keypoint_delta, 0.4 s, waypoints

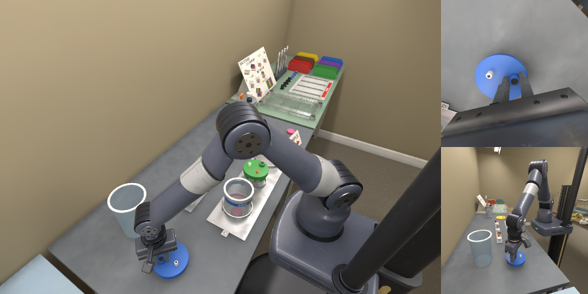R -175 749 352, 0 100 0, -95 0 -32, 22. Base. Camera 1636, 1 63 78, 100 -2 0

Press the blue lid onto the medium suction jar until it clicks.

R549429540490500479508500518 B500500500
